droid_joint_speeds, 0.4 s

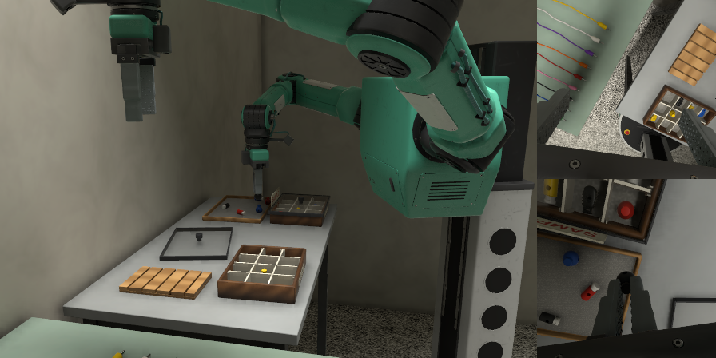R joints 109 62 -113 134 -88 79 -116, 413 -261 99, 0 0 -100, -10 100 0, 9. L joints 124 46 -103 79 111 -106 34, 622 341 375, 0 0 -100, 0 -100 0, 110. Torso joints 555. Camera 508 1000 419, -10 -97 -22, -99 10 -1

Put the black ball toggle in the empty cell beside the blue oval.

[-0.05, -0.83, 0.19, -0.10, 0.15, -0.12, -0.34, 1.00, 0.00, 0.00, 0.00, 0.01, 0.00, 0.00, 0.01, 0.00, 0.001]
